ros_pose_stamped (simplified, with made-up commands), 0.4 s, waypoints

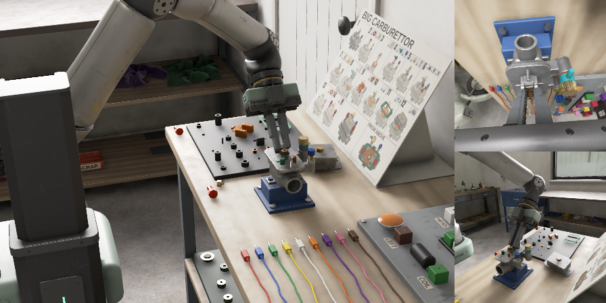R 54 -476 971, -64 -1 -77, 1 -100 0, 10. Camera -1285 -23 1649, 87 -22 -44, -26 -96 -3
pose: {position: {x: 0.0536, y: -0.4757, z: 0.9709}, orientation: {x: 0.940, y: 0.004, z: -0.341, w: 0.003}}
gripper: {position: 0.0102}

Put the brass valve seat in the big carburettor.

pose: {position: {x: 0.0536, y: -0.4758, z: 0.9700}, orientation: {x: 0.940, y: 0.004, z: -0.341, w: 0.003}}
gripper: {position: 0.0079}
